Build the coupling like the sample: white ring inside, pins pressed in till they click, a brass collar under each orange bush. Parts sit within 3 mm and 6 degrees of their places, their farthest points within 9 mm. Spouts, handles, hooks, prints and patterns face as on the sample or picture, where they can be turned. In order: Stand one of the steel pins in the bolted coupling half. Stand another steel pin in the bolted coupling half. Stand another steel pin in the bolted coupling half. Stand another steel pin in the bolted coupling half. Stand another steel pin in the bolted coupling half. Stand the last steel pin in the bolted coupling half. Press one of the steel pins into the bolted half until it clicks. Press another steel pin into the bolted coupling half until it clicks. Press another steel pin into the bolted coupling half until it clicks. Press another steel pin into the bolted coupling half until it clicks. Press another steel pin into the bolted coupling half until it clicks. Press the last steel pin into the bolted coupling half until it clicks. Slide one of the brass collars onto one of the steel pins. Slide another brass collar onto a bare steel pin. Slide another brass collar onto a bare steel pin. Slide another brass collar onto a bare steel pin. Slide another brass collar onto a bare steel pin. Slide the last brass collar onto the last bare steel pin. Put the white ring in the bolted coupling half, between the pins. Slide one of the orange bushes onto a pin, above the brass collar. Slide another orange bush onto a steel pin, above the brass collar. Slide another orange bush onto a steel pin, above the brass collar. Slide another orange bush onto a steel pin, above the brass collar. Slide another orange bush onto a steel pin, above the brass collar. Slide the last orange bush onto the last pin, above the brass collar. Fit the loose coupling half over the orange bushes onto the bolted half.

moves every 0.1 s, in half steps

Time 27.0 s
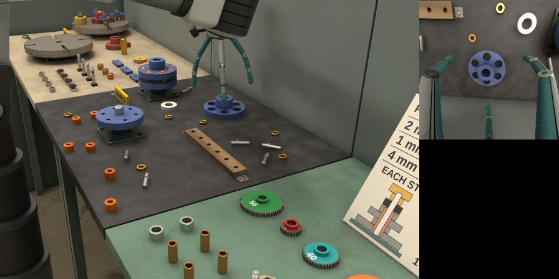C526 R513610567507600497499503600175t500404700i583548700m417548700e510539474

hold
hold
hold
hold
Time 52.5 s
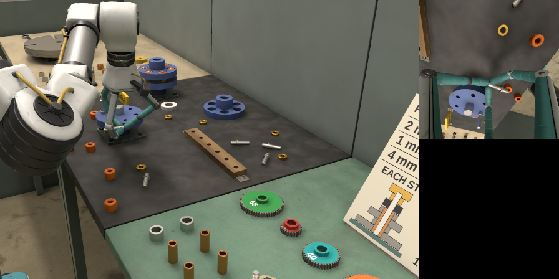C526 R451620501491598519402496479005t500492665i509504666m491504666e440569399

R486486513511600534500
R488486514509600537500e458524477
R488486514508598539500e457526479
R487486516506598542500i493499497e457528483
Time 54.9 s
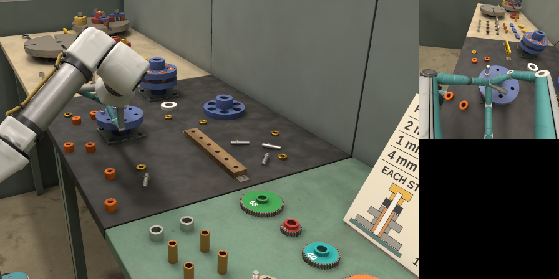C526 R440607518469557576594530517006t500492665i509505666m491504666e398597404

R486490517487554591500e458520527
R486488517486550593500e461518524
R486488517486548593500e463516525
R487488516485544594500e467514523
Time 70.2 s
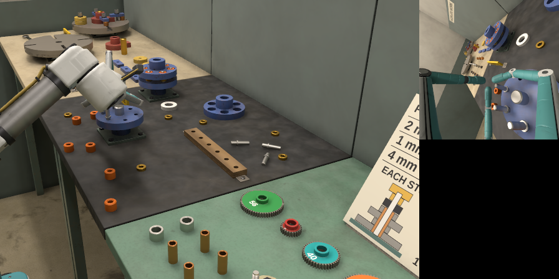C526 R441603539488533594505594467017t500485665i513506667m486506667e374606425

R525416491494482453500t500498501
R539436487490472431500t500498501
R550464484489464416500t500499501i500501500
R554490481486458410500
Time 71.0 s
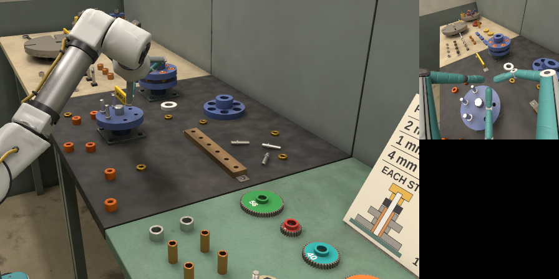C526 R456596533489555583585549479021t500483667i515509667m485508667e405599416

R555516482485442414500e587454470
R555516482484438416500e587452475
R554516481483436418500
R556516481484432421500
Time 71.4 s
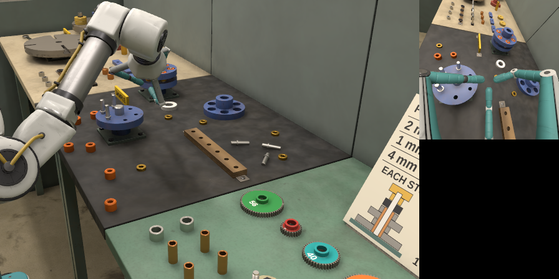C526 R466599530491566574600505508021t500483667i515509667m485508667e419592412

R556516481485430423500
R556516481483426427500
R555516482482424429500
R555516482483422431500
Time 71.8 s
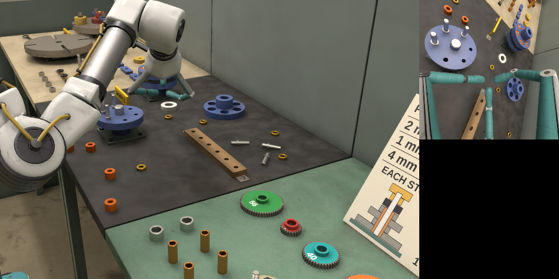C526 R475603526491576564583470547021t500483667i515509667m485508667e431583409

R555516482482420433500
R555516482482418438500
R555516482481416439500
R557516483482414442500
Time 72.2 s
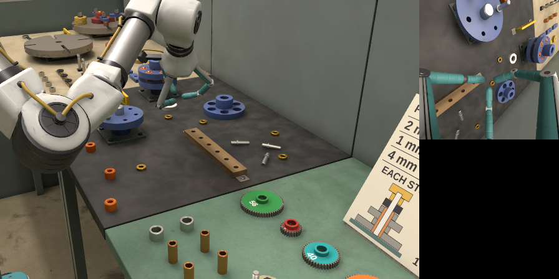C526 R484607522493585553540454579021t500483667i515509667m485508667e441574410

R555518482481412446500
R555516482482410449500
R555518482480408453500
R555518482479406454500
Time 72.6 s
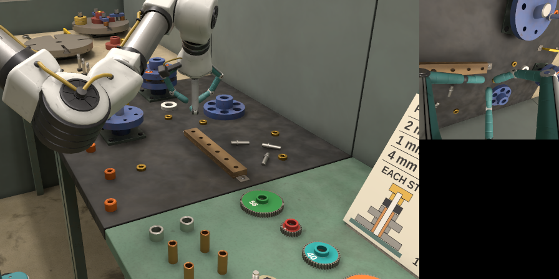C526 R492610519494590542493457590021t500483667i515509667m485508667e449567413

R556518485479406459500
R556518485478404461500
R556516485478404465500
R554516484478402470500
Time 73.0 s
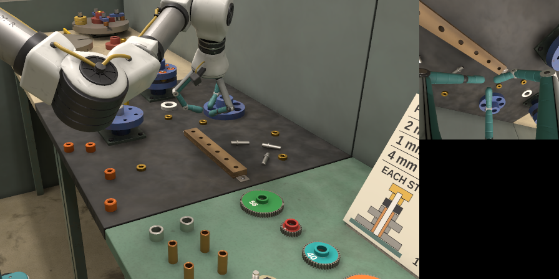C526 R503614515496596527435477573021t500483667i515509667m485508667e455560419

R555516482477400471500
R555518482477400476500
R555518482478400479500
R554518484477402483500
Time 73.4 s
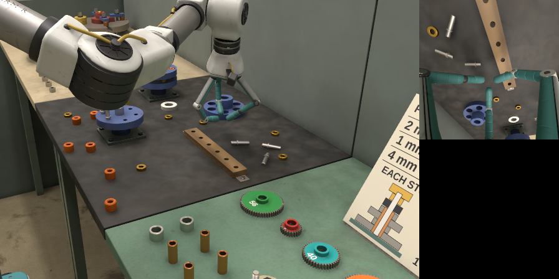C526 R511617512497599515407492536021t500483667i515509667m485508667e460554426

R552518485477404487500
R543514487480418491500
R533510490483436493500
R519504494
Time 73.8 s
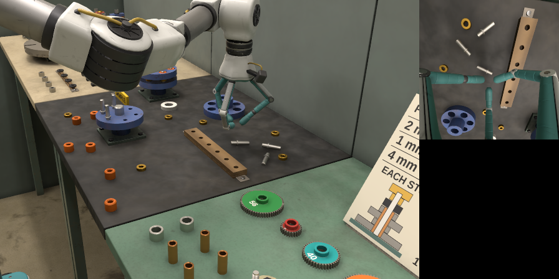C526 R519620509499600502400499490021t500483667i515509667m485508667e463549434

R508500498495480497500
hold
hold
hold
hold
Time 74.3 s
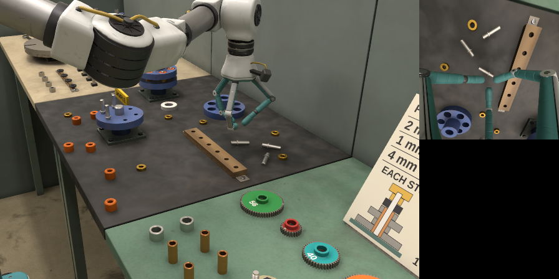C526 R520620509500600500402500482021t500483667i515509667m485508667e464549436

R510516503
R524534506
R535554508
R538562510
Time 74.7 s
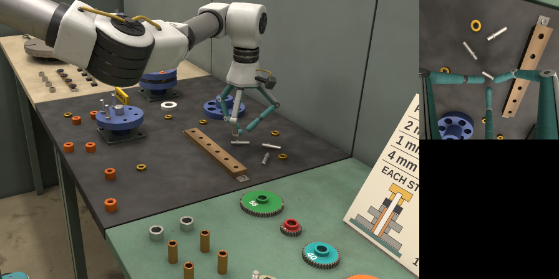C526 R523625509499600500402499482021t500483667i515509667m485508667e464549439

R528560506
R516554504
R505536503
hold
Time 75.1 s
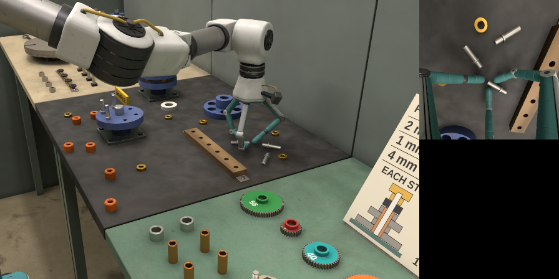C526 R527634510499600500402499482021t500483666i515509667m485508667e462551445

hold
Rt500501501i498499500m502499500
Rt500503501i496498500m504498500
hold
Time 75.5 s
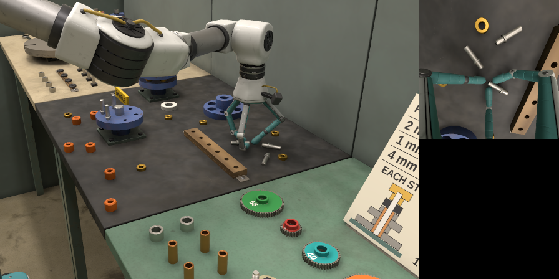C526 R528635510500600500402500482017t500485666i513508667m487507667e462552445

Rt500503501i496498500m504498500
Rt500503501i496498500m504498500
Rt500503501
Rt500499501i499499500m501500500
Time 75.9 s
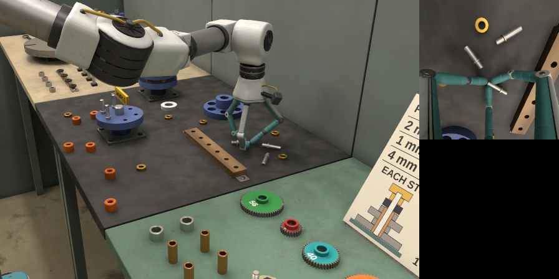C526 R528634510500600500402500482009t500490666i510506667m490505667e462552445

Rt500500499i497498498m504499498
R496502500t500503498i494497496m506497496
Rt500504498i493496496m507497496
Ri493497497
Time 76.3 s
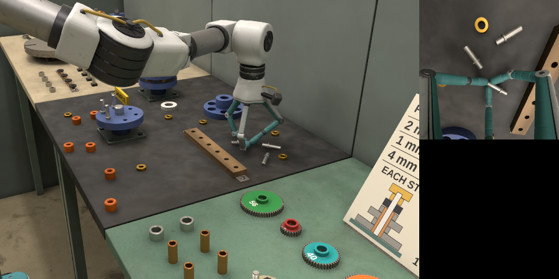C526 R528635510500600500402500482007t500491665i509504666m491504666e462552445

Rt500502499
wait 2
R494472499500504500500
R490448501502510501500
R476434503508534507500
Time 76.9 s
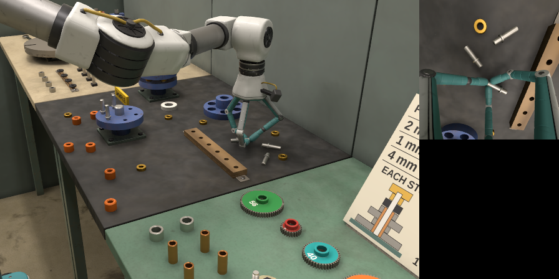C526 R527631510499600501401500485006t500491665i509504666m491504666e463551444

R459438505514562512500m507498497
R443454503517584519500
R436466504517596523500
R434474505517600527500
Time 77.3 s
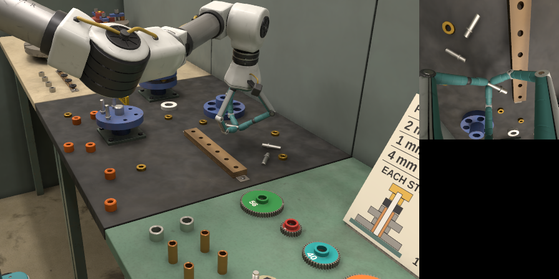C526 R519624512493599511404490527006t500491665i509504666m491504666e462553436

R434476505515602531500
R434478505512602536500
R434478505510600540500
R433480506508598543500e475528454
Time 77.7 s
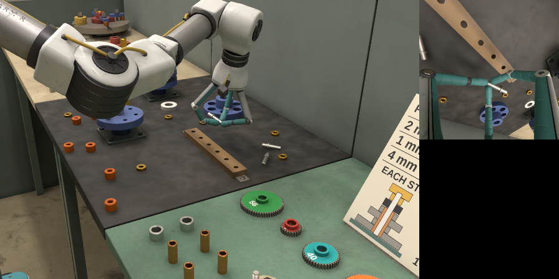C526 R509621513485596523430473567006t500491665i509504666m491504666e458559428

R433480506505598544500
R434480505504596548500
R434480505502596551500i493498496
R434480505500592555500
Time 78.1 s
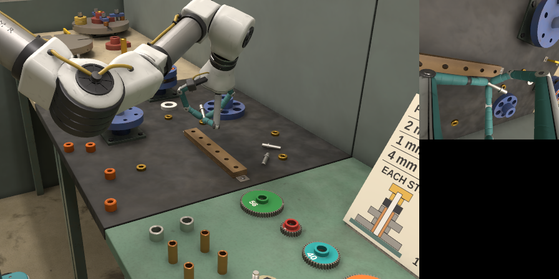C526 R497618515477590537489460591006t500491665i509504666m491504666e453563420

R433480506498590558500
R433482506496588562500
R433482506494588565500
R433482506492584569500
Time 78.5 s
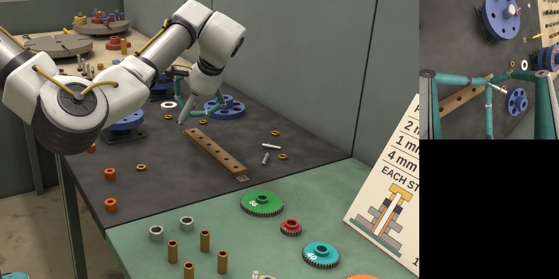C526 R487615516469582549545467583006t500491665i509504666m491504666e448568414

R433482506491582570500m507499497
R433482506490578572500
R433482506486576575500
R433482506485574576500
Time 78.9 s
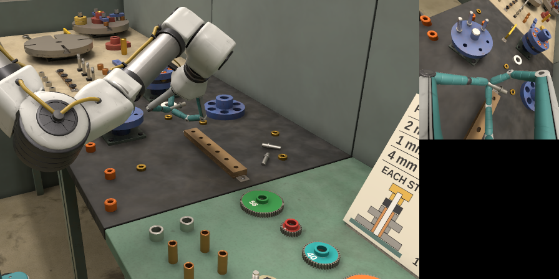C526 R477612518463573558580492560006t500491665i509504666m491504666e442573408

R432484508484570580500
R432484508483568582500
R432484508481564585500
R432484508480560587500
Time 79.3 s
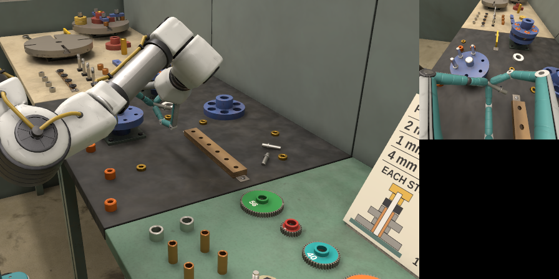C526 R467609520458561567590534526006t500491665i509504666m491504666e436576403

R432484508479558589500
R432484508478554590500
R433484509477550592500
R433484509477546592500
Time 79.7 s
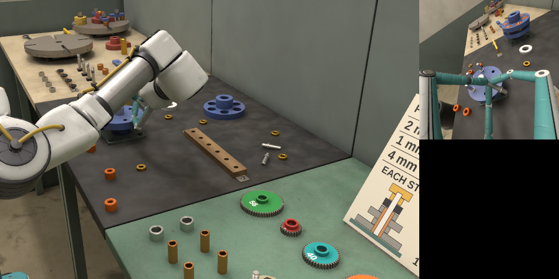C526 R455605522452546575561579491006t500491665i509504666m491504666e429579398

R438486509476540589500
R446494507479532575500
R459504505484522558500
R473506503490512535500
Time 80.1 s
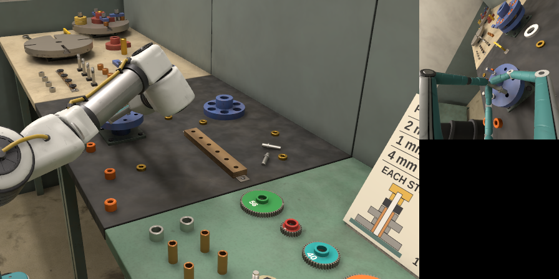C526 R447604523450534579523594474006t500491665i509504666m491504666e424580395

R486504501495506518500
hold
hold
hold
R497506501
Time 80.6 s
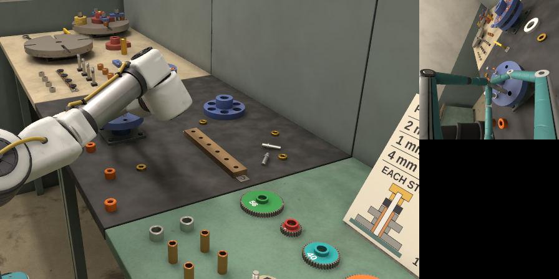C526 R446604523449533580517595472006t500491665i509504666m491504666e423580394

R497512501i493499497
R496516500
R496512500
R497508501i493498496
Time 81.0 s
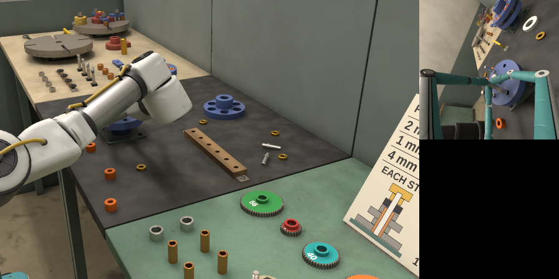C526 R445607523449533580517595472006t500491665i509505666m491504666e423581395

R496506503
R500502500
R503500495
R507498488m508499496
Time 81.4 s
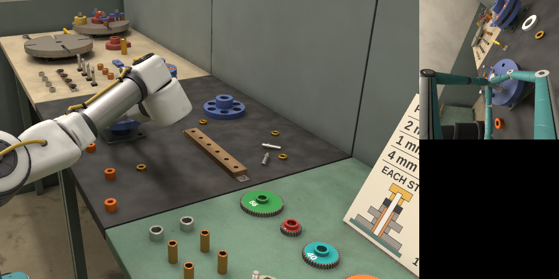C526 R446608523449533580518595472006t500491665i509505666m491504666e423581395

R509500484
R509504484
R507508488t500501500
R504512493
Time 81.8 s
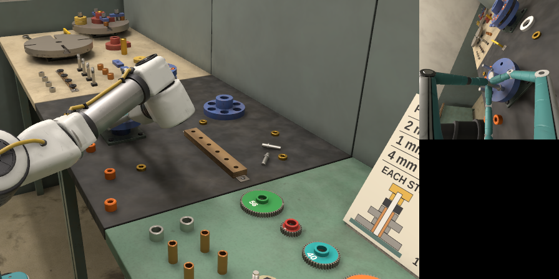C526 R447608521449533580518595473006t500491665i509504666m491504666e423580394

R500514496i492499496m508499496
R498512499
hold
hold
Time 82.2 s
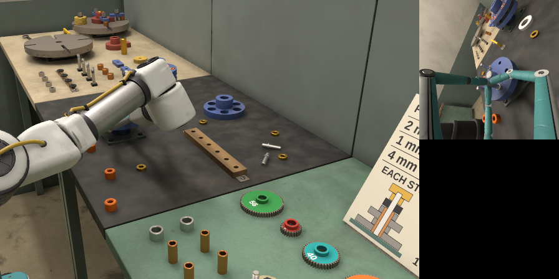C526 R448609520449533580518595473006t500490665i509503666m491503666e423581394

hold
R499502497i494500497m506500497
R500498496t500501500i498500499m502500499
R501494494t500499500i501500500m499500500
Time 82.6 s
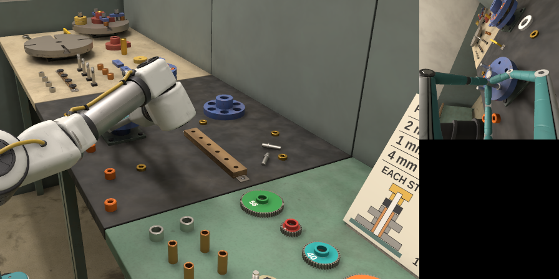C526 R448609520449533580518594472007t500490665i509503666m491503667e423581394

R500490496i501501500m499501500
R498480499t500498500i501501500m499501500
R497470501t500497500i502502500m498502500
R503456499501498494500t500496500i503502500m497502500
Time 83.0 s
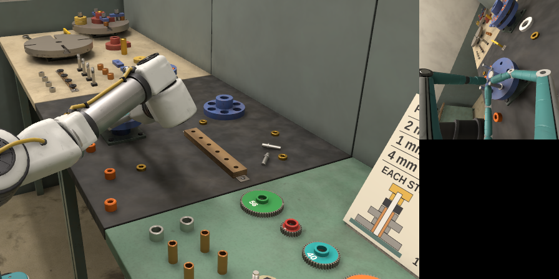C526 R448606519449533580518594472013t500486665i512505667m488505667e423580393

R514450496501496485500t500497501i504503500m496503500
R543460487501486464500t500498501i503503500m497503500
R571478479500478441500t500498502i501502501
R597498473500468425500m500502501
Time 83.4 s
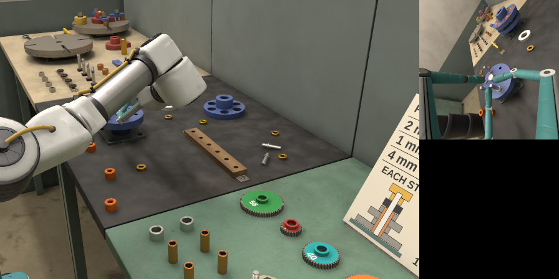C526 R453601517451540577533591474020t500484667i515508667m485508667e428576393

R608510470501460416500
R611514468499454415500i500501500
R614516467496450416500
R613516468495446417500
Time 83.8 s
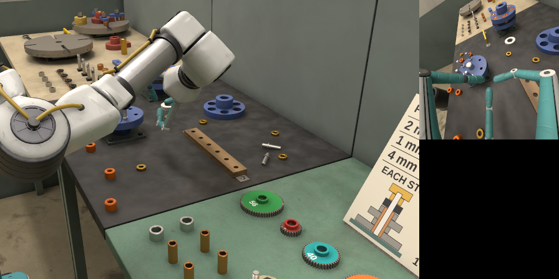C526 R474606511458564565578562490021t500483668i515509668m485509668e438571399

R613518468493440421500
R613518468491436424500
R613518468489432428500
R612518470486430431500
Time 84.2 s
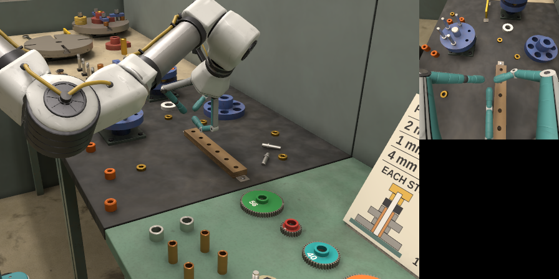C526 R490610506467579551594530515021t500483668i515509668m485509668e447565407

R610518469484426434500
R609520471481424439500
R610520469479420443500
R612520470476418448500
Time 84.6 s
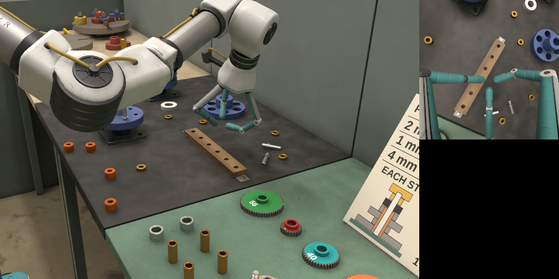C526 R509614500479592532586502551021t500483668i515509668m485509668e455559416

R610522469472416451500
R609520471471418457500
R601520473470422463500
R585516478472434471500
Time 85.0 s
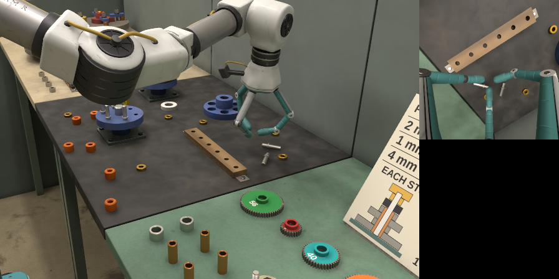C526 R530619493493599509551495586021t500483668i515509668m485509668e461552427

R564512483478448479500
R538506489484468487500
R517500493
hold
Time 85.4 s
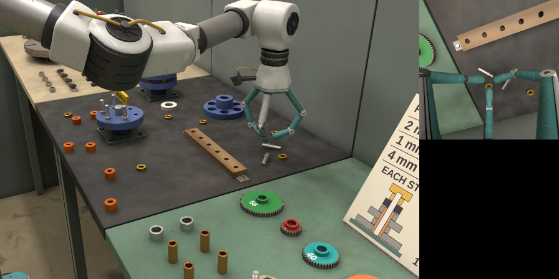C526 R537621490499600501534500594021t500483668i515509668m485509668e463549434

hold
hold
R492516486
R487534474
R483554464
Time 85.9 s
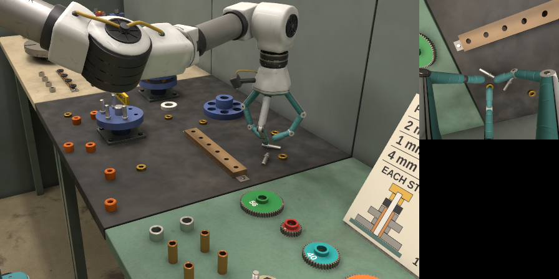C526 R537623489500600500534500594021t500483668i515509668m485509668e463550432

R484560462
R487560470
R492554482
R493538492
